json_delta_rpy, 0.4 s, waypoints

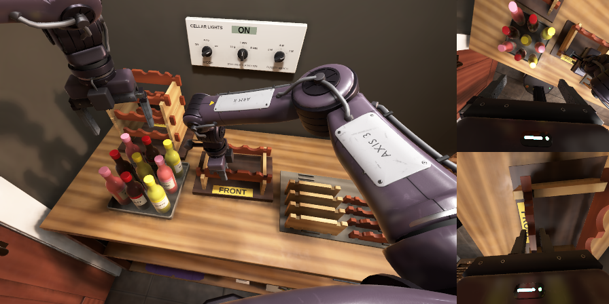R 540 -90 110, -6 -17 -98, 95 -32 0, 26. L 531 144 392, 0 0 -100, 0 -100 0, 110. Base. Head -12 50. Camera 133 -15 724, 62 -13 -77, -21 -98 0

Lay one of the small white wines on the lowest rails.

{"right": {"position": {"x": -0.6, "y": -1.3, "z": 28.8}, "rotation": {"roll": -0.1, "pitch": 0.0, "yaw": 0.0}}, "left": {"position": {"x": -2.8, "y": -0.2, "z": -18.9}, "rotation": {"roll": -1.2, "pitch": -3.9, "yaw": -4.6}, "grip": 0.64}, "head": {"pan": 0.1, "tilt": 0.0}}
